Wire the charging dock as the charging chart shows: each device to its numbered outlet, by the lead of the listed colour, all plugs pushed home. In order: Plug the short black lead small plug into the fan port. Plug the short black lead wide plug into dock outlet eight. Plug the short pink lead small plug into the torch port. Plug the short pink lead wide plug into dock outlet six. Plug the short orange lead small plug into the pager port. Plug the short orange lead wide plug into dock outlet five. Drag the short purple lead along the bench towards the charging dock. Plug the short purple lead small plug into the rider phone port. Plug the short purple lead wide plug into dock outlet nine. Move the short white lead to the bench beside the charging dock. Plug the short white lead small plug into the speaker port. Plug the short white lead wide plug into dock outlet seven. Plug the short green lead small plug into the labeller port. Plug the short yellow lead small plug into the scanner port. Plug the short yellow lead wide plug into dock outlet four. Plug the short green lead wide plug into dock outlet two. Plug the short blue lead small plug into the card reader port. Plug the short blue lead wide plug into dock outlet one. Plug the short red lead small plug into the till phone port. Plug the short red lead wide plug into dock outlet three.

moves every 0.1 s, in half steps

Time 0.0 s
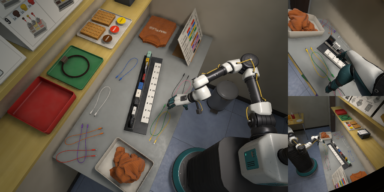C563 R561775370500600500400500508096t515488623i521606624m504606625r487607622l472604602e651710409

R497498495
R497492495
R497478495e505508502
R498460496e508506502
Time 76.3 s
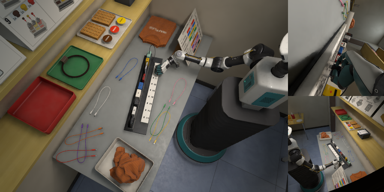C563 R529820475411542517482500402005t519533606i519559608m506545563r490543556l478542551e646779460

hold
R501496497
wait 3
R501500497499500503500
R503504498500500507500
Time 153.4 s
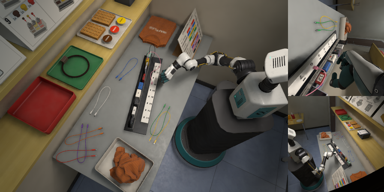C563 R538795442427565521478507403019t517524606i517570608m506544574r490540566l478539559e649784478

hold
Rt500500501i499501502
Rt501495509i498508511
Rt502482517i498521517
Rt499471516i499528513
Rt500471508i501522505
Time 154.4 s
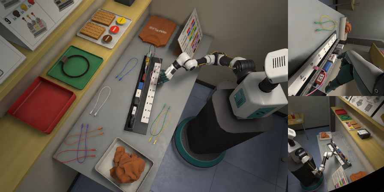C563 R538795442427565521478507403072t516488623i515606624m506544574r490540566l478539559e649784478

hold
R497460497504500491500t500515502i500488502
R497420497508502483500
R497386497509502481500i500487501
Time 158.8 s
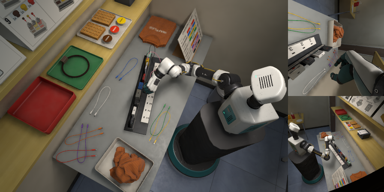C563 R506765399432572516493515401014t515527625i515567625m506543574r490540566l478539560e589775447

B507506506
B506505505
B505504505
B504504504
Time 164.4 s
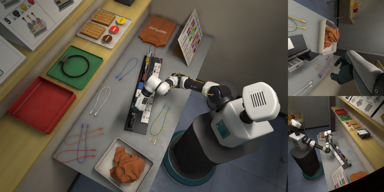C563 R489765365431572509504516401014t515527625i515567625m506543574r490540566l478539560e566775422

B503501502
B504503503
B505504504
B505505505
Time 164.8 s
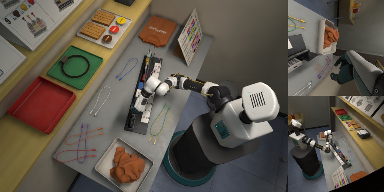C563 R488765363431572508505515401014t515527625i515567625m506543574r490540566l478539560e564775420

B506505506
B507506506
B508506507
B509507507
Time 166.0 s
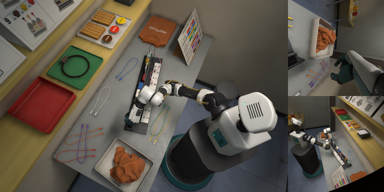C563 R480765345431572504510516402014t515527625i515567625m506543574r490540566l478539560e554775407

B502501502
B502502502
B507506506
B517514514
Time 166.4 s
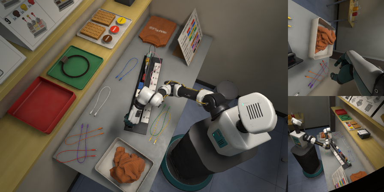C563 R480765344431572504511515402014t515527625i515567625m506543574r490540566l478539560e552775404

B527523524
B536531532
B542536537
B545539539
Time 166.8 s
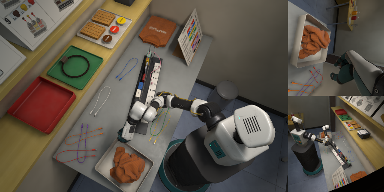C563 R470765315431572498519515403014t515527625i515567625m506543574r490540566l478539560e536776380

B543538539
B540535537
B534530531
B526523523
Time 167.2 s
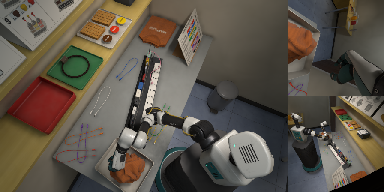C563 R461765279431572491529516405014t515527625i515567625m506543574r490540566l478539560e521775354

B516514514
hold
hold
hold
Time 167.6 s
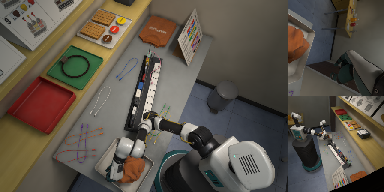C563 R460765270431572489531516406014t515527625i515567625m506543574r490540566l478539560e518774348

hold
hold
hold
hold
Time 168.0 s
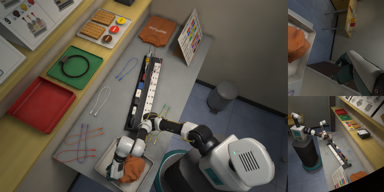C563 R460765270432572489531515406014t515527625i515567625m506543574r490540566l478539560e518775346

hold
hold
R502500499
R503512497e500508508
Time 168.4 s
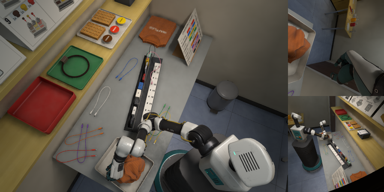C563 R460765271431572489531515406014t515527625i515567625m506543574r490540566l478539560e518775346

R503528497e499522512
R501546496e497534518
R501554498e499538520
R501554498e498536522
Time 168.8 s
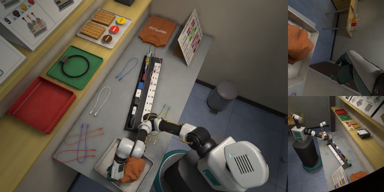C563 R460774270432572489531516406014t515527625i515567625m506543574r490540566l478539560e518782348

R502550499500500500500e498532524
R503542497e495524526
R503536497e495518528
R503522497e490506528
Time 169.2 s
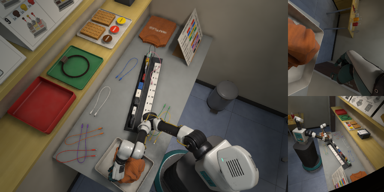C563 R460784270432572489531516406014t515527625i515567625m506543574r490540566l478539560e517789352

R502504499
hold
hold
hold
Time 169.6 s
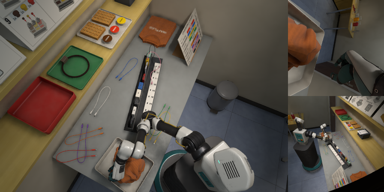C563 R460785271432572489531516406014t515527625i515567625m506543574r490540566l478539560e516789353

hold
hold
E489498
E465494
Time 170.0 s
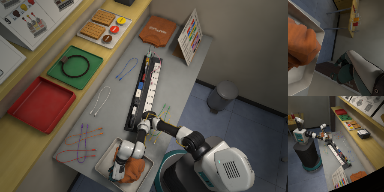C563 R460785271432572489531515406014t515527625i515567625m506543574r490540566l478539560e516789353

E431488
E397483
E371478
E359477
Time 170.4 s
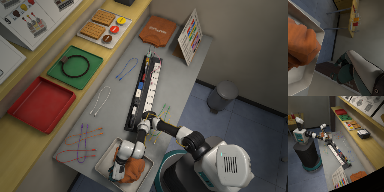C563 R460785271432572489531515406014t515527625i515567625m506543574r490540566l478539560e516789353

E361477
E379480
E410485
hold
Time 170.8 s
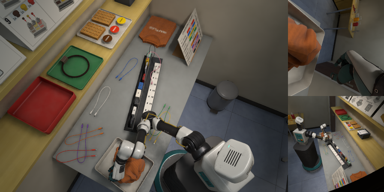C563 R460785271432572489531515406014t515527625i515567625m506543574r490540566l478539560e516789353

hold
hold
hold
hold
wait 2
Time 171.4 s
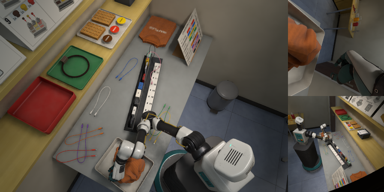C563 R460785271432572489531515406014t515527625i515567625m506543574r490540566l478539560e516789353

R487484522505502485500
R471470549512504468500
R457464582517506459500
R456474599520506459500
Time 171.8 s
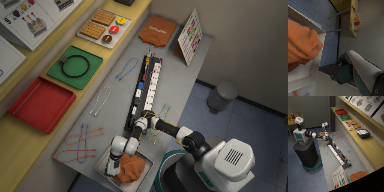C563 R455782279445583496532516407014t515527625i515567625m506543574r490540566l478539560e512782353

R452482613518506466500
R452488616513508473500
R450494620508510482500
R450498620505512488500
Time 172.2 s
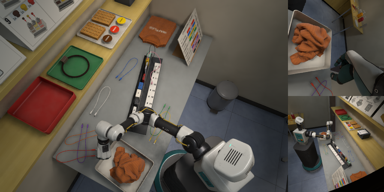C563 R446780303463593506530519407014t515527625i515567625m506543574r490540566l478539560e510772356

R450508617502512490500
R454522611499512490500
R457550600494512490500
R465578585491510489500
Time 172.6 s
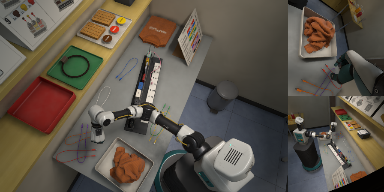C563 R436785325470595507524515404014t515527625i515567625m506543574r490540566l478539560e511767360

R474600568490510488500
R479608552488508489500
R484604540488508492500
R489594533489510496500
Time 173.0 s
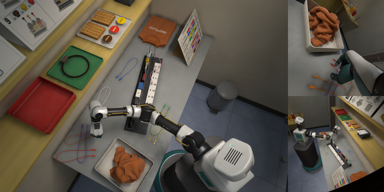C563 R431806337478598500519505402014t515527625i515567625m506543574r490540566l478539560e512772358

R492576528492510499500
R496556522494508502500
R499532511
hold
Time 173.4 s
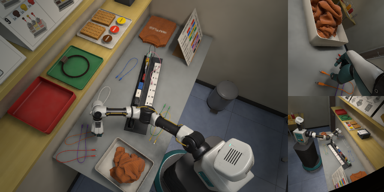C563 R429820341479598497514500401014t515527625i515567625m506543574r490540566l478539560e512775357

R504496499
hold
hold
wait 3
R507494499
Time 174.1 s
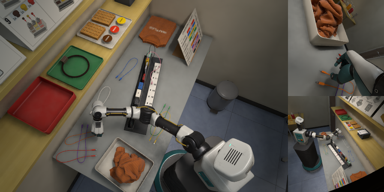C563 R429820341478598497514500401014t515527625i515567625m506543574r490540566l478539560e512775357

hold
hold
hold
R503518503500500497500
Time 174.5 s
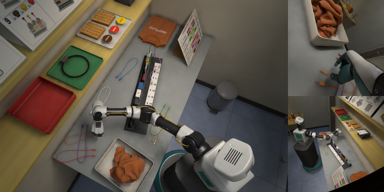C563 R430819341478598497514500401014t515527625i515567625m506543574r490540566l478539560e512775358

R502542506500502494500
R502556506
R504554505502500496500
R504544502
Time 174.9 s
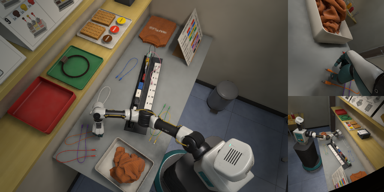C563 R429830343481598497513500401014t515527625i515567625m506543574r490540566l478539560e509779352

R504532499
R504516499
hold
hold
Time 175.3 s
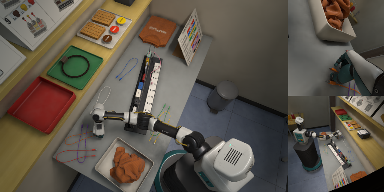C563 R429834343482598498514500401014t515527625i515567625m506543574r490540566l478539560e508780349

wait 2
Rt500506500i500496500
R506498500
Rt500507500
Rt500506499i500496500
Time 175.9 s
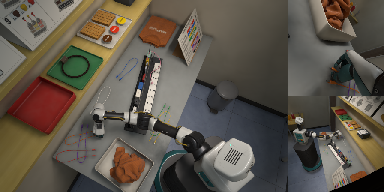C563 R429834343482598498514500401008t514530625i515563625m506543574r490540566l478539560e508780349

Rt501506499i500496500
Rt501506499
Rt501504500i501496500
Ri500496500
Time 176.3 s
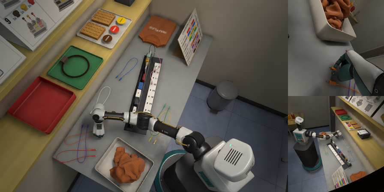C563 R429834343482598497514500401000t515537624i515560625m506543574r490540566l478539560e508780349

Rt500503500i501495500
Rt500503500i501494500
Rt500504500i501494500
Rt500502499i501495498r500500499
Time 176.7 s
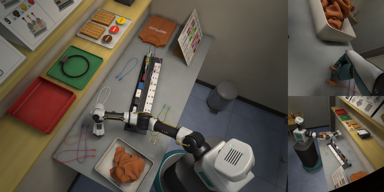C563 R429834343482598497514500401000t515539625i516558627m506543574r490540566l478539560e508780348

Rt501506497i502492496m500500498r500501498l500500498
Rt501511496i502488495m500500497r500500497l501500497
Rm500500497r500500497
Rt501510497m500500497r500500497l501501497
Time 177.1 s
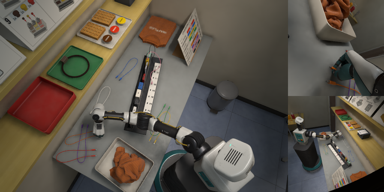C563 R429834343482598497514500401000t515539624i516557625m506543571r490540564l479539557e508780349

R504498499500500500500m500500497r500500497
Rm500500497r500500497l500500498
Rm500500497r500500497l500500498
hold
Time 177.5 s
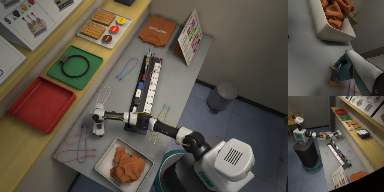C563 R429834343482598497514499401000t515539624i516556625m507544568r490540560l479540554e507779348

R514486501499498498500m500500497r500501497l500501498
R530464501495494494500
R551452501492490488500t501508497i501491497m500500497r500501498l500501498
R571458500494488481500t501507497i501493497r500501498
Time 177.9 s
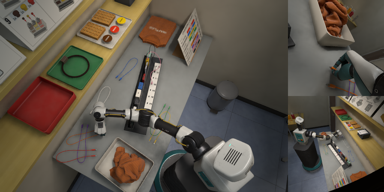C563 R435829343488599493518495402000t515539624i516557625m507544565r490541557l478541552e510778353

R582472500498486476500t501508497i501491497m500501498
R582478500499486474500t501510497r499501499
R562484499499490480500i502490497m500501499r499502499
R536488498501494489500
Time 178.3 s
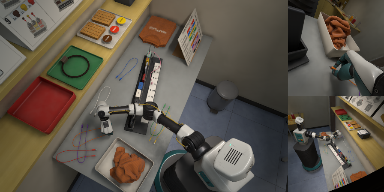C563 R449825343503600492525492404000t515540624i516557626m507545563r490543556l478541551e516774363

Ri502489496
Rt501506498i501493497
Rt501503499i500496499m500500501r500500501
Rm500499502r500499502l501500501
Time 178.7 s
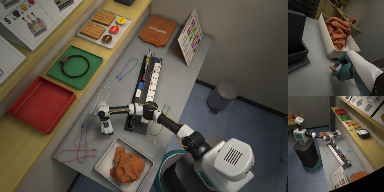C563 R449825343504600493526492404000t516539624i516557626m507545563r490543556l478541551e517774363

Rm500499503l501499502
R504488499498500501500i501495498r500499502
R504476499e499486496
R506460500e499474493
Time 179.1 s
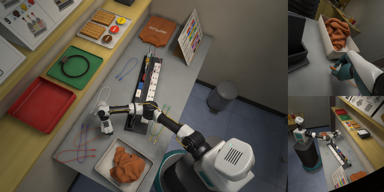C563 R449823343504600492526491404000t516539624i516557625m507544566r490542559l479540553e517773364

R506446500e499462490
R507442499e498460491
R504442499e496460490
R504448499e496464490
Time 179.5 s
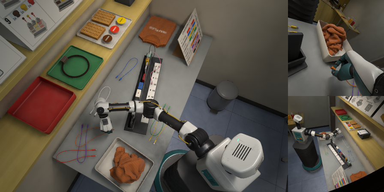C563 R449812343503600492526491404000t516539624i516557625m507544566r490542559l479540553e517764363

R503456497e496466490
R503460497e498468489
R504460499e497466487
R506454498e496462490
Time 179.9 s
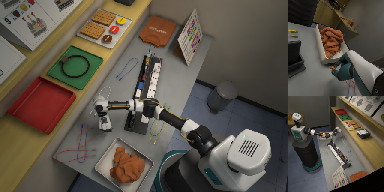C563 R449804343504600492525491404000t516539624i516557625m507544566r490542559l479540553e517757361

R506452498e496460490
R506454498e496460490
R504454499e495460488
R504452499e495458488
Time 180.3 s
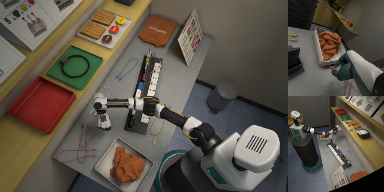C563 R449795343504600492526491404000t516539624i516557625m507544566r490542559l479540553e517748360

R503452497e495458488
R504454499e496458490
R504462499e495462488
R506474498e495470488
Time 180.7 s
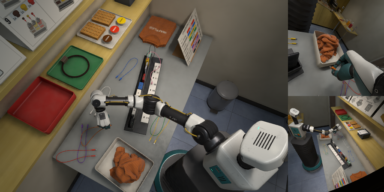C563 R449787343504600492526491404000t516539624i516557625m507544566r490542559l479540553e517740359

hold
hold
hold
hold
